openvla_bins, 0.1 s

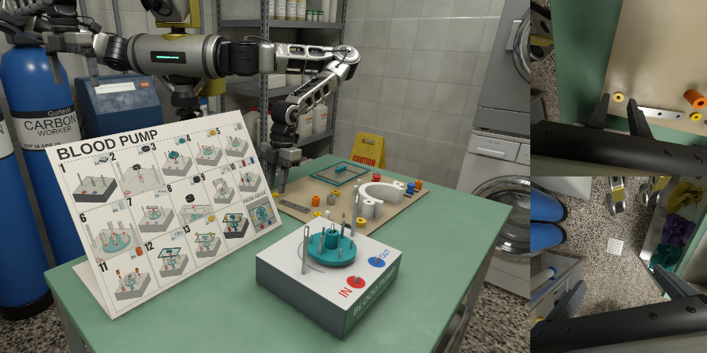R -507 -256 890, -1 92 40, 96 13 -26, 110. L 32 29 946, -11 95 30, 73 28 -62, 30. Base. Camera 440, 1 -92 -40

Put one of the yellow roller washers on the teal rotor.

128 128 128 128 128 128 255 127 132 130 128 128 128 69 128 128 128
